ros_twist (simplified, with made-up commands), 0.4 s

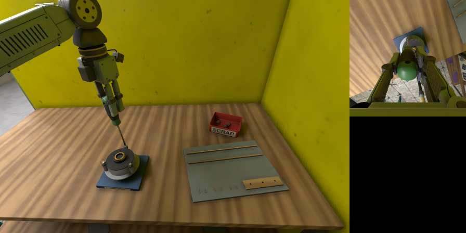R 695 171 251, 0 0 -100, -19 -98 0, 31. Base. Camera 359 -165 511, 75 30 -58, 33 -94 -6

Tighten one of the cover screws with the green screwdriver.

twist: {linear: {x: -0.002, y: -0.005, z: 0.000}, angular: {x: 0.00, y: 0.00, z: 2.17}}
gripper: {position: 0.022}
cmd_vel: {linear: {x: 0.000, y: 0.000}, angular: {z: 0.000}}
